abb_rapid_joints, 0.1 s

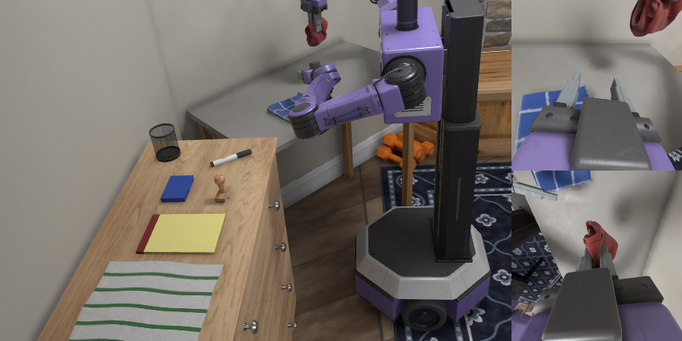R joints 154 89 55 121 -13 -148 44, 383 -388 307, 0 1 -100, 78 -62 0, 15. L joints 76 11 84 112 -159 -46 83, 409 -241 190, 41 -86 -32, -90 -43 -1, 58. Torso joints 633. Base. Camera 186 1641 1093, 21 -79 -57, -98 -16 -14
T_ROB_R: MoveAbsJ [153.9,88.6,55.0,120.6,-13.2,-148.5,43.9], vmax, fine, tool0;
T_ROB_R: g_MoveTo 15.4;
T_ROB_L: MoveAbsJ [76.2,11.2,83.8,112.0,-159.2,-46.2,83.2], vmax, fine, tool0;
T_ROB_L: g_MoveTo 58.3;
Set_torso [632.8];
Set_base [0.0,0.0,0.0];

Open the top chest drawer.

T_ROB_R: MoveAbsJ [154.1,88.8,55.1,120.8,-12.6,-149.2,44.2], vmax, fine, tool0;
T_ROB_R: g_MoveTo 8.0;
T_ROB_L: MoveAbsJ [76.2,11.1,83.8,112.1,-159.2,-46.5,83.3], vmax, fine, tool0;
Set_base [-8.6,-0.7,7.1];
